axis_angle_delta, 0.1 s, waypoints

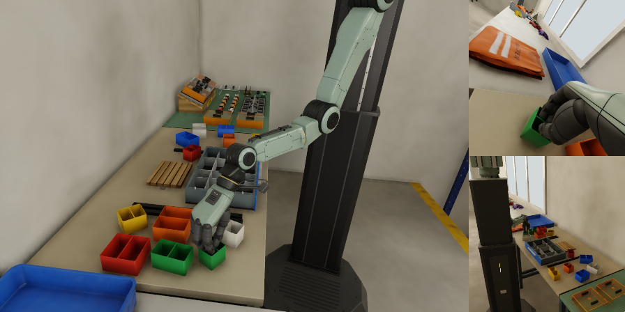R 619 -290 61, 4 -2 -100, 94 -34 5, 6, tips 20 44 148, 31 69 150, 8 68 149, -13 48 79. Base. Camera 1214 -26 653, -85 -30 -43, -35 94 4

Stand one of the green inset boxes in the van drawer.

position: 0.0 0.1 -0.3; rotation: 0.58 0.81 0.06 0.3; gripper: 0.0; thumb: 0.1 1.3 -0.4; index: -0.2 -0.7 -0.2; middle: 0.0 -0.5 -0.2; ring: 0.0 0.0 -0.4
base: 0.0 0.0 0.0
